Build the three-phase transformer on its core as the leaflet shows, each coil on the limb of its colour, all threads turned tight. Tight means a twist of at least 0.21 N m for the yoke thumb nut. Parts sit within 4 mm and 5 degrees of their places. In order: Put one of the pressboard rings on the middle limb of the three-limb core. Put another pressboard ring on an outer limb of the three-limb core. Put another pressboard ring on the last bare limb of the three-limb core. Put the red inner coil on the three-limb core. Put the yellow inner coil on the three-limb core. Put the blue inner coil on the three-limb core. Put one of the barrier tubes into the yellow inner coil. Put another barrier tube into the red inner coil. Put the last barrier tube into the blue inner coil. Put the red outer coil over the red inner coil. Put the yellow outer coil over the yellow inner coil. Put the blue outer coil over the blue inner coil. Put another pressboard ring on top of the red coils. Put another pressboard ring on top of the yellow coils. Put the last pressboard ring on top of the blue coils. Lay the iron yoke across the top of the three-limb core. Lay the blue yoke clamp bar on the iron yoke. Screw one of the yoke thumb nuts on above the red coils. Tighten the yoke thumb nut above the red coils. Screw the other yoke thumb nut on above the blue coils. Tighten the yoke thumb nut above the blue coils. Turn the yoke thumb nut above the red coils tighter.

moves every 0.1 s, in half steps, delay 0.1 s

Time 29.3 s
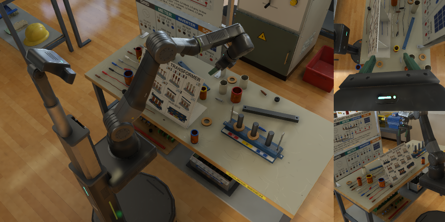C550 R544780547453584528551500586080e485708504

R466502534499462499500
R468504535497462497500
R469502534499462496500
R470502533500462494500
R470504533500464492500
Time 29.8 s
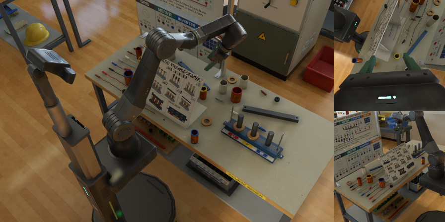C550 R536781557449585509517500598080e483710514

R472504534500464492500
R472502534500462492500
R472504534500462494500
R470504535500462494500
R472504534501462493500
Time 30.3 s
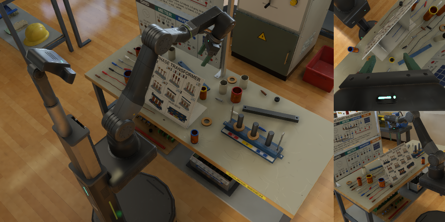C550 R529782566454589492482500598080e478712522

R472502534503462494500
R472502534501464496500
R473504535501464496500
R475504537503462497500
R473502535503462497500
